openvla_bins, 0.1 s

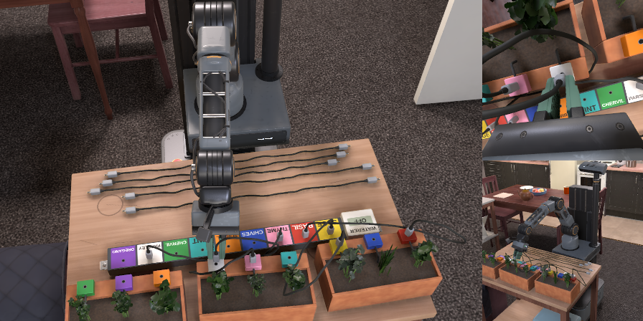R -52 187 1128, 0 92 39, -100 0 -1, 13. Base. Camera 1886, 0 -61 -79

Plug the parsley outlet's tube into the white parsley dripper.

128 129 128 128 128 128 1 128 128 128
